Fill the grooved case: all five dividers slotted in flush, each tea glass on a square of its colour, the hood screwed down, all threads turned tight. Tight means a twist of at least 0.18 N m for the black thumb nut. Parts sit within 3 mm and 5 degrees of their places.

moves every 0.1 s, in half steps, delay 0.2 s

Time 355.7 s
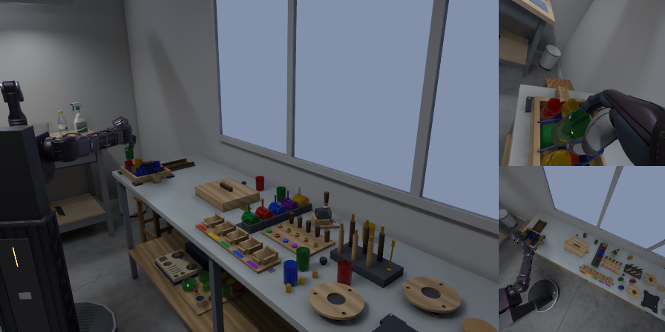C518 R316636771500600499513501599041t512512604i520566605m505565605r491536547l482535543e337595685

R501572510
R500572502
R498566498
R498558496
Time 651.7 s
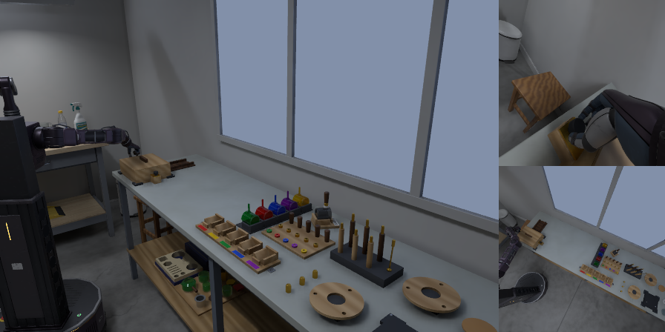C518 R307661814500600500553500584016t513519604i512559605m506537559r492535552l482534547e310605729

Rt484507500i514493500
Rt490508499i510492499
Rt499511499i502490498
Rt508514499i494487497
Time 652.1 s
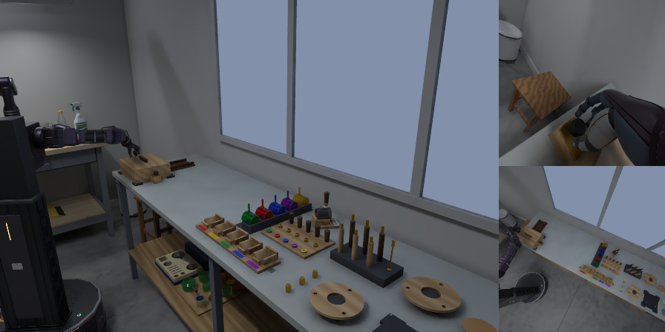C518 R307661814500600500554500584015t501520605i524557605m506537559r492535552l482534547e310605729

Rt512515498i491485495
Rt514510499i493489496
Ri494490496
Rt514510498i494490495
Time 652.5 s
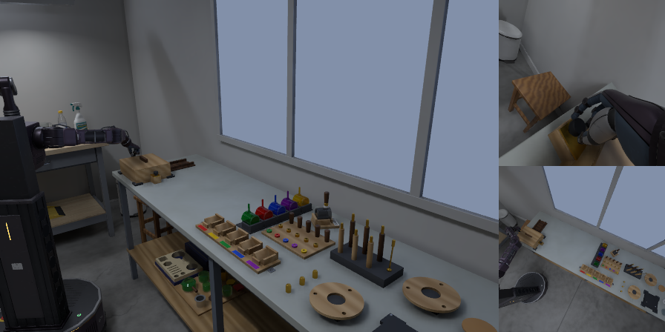C518 R307661814500600500554500584003t499528604i525549605m506537559r492535552l482534547e310605729

Rt514512497i494489495
Rt513513495i493488494
Rt513514495
Rt512516494i495486494
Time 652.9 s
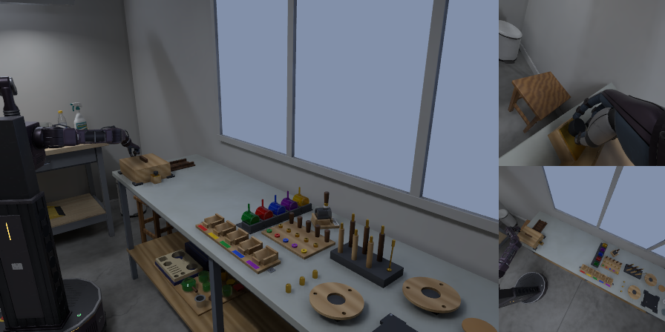C518 R307661814500600500554500584008t504524605i522552605m506537559r492535552l482534547e311605729

Ri498485495
Rt508518494i499485495
Rt502500499i498501500
Rt501496500i499504500
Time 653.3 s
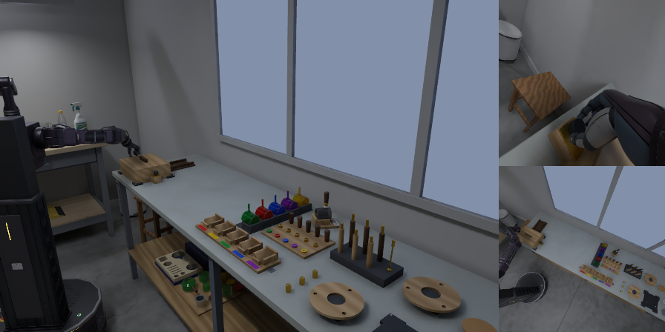C518 R307661814500600500554500584012t512522604i514555605m506537559r492535552l482534547e311605729

Rt499496500i499505500
Rt495497500i503503500
Rt489501500i510499500
Rt485505500i515495500
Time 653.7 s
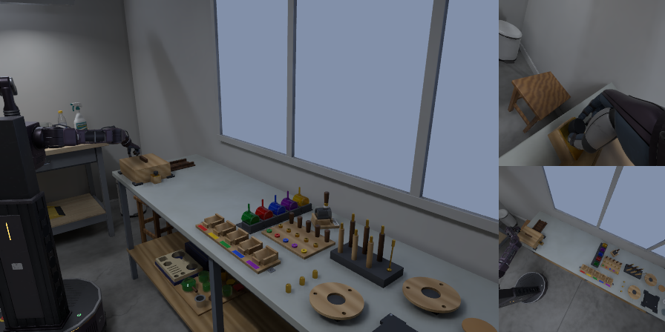C518 R307661814500600500554500584018t513518604i512560605m506537559r492535552l482534547e311605729

Rt486508500i512493500
Rt495509500i505491499
Rt505513499i496488497
Rt512515498i492485495
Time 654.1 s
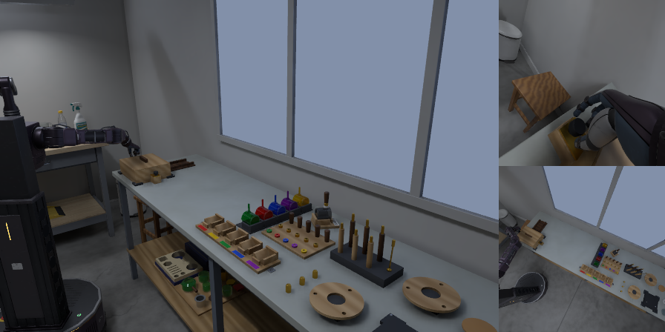C518 R307661814500600500554500584011t497523605i527555605m506537559r492535552l482534547e310605729

Rt514510499
Ri494489496
Rt514510498i494489496
Rt513511497i493489495
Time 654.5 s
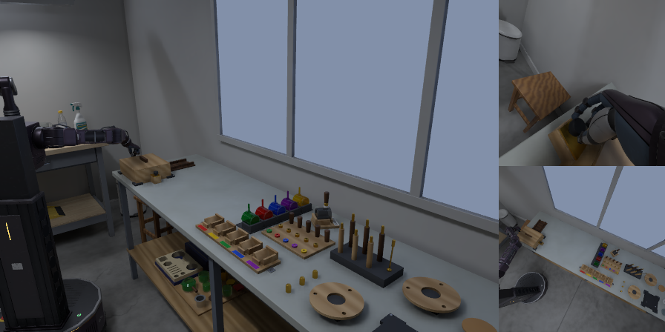C518 R307661814500600500554500584004t500527604i525550604m506537559r492535552l482534547e311605729

Rt513512496
Rt513513495i493488494
Rt513515495
Rt512516495i495486495
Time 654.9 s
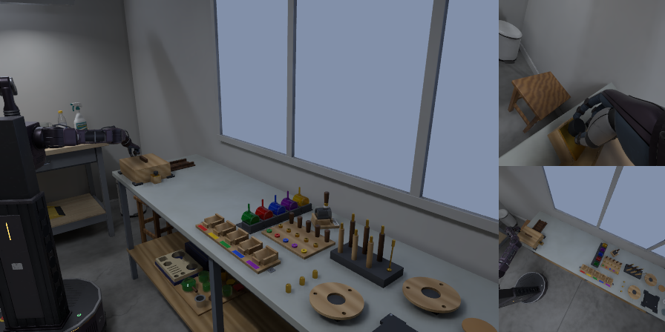C518 R307661814500600500554500584009t504524604i521552605m506537559r492535552l482534547e311605729

Rt511517494
Rt504500499i497501500
Rt502497499i499503500
Rt501496500i500504500
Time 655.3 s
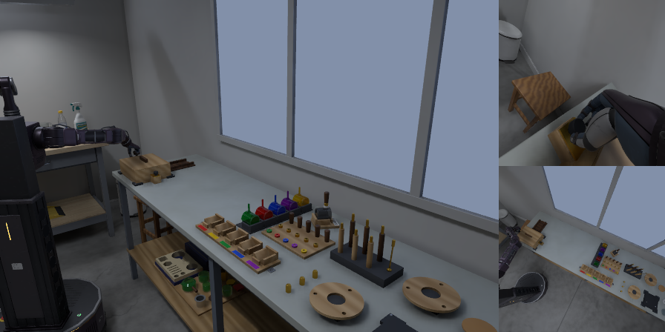C518 R307661814500600500554500584012t512522604i512556605m506537559r492535552l482534547e311605729

Rt498497500i501503500
Rt492499500i507501500
Rt486503500i513497500
Rt485507500i514493500
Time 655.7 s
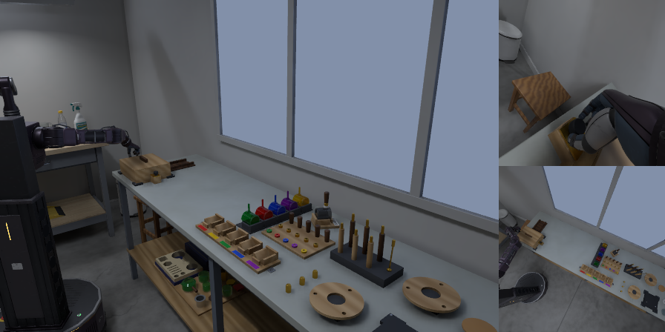C518 R307661814500600500554500584018t512518604i513560605m506537559r492535552l482534547e311605729

Rt491509500i509492499
Rt501511500i500489498
Rt509514499i493486496
Rt512515498i491485495
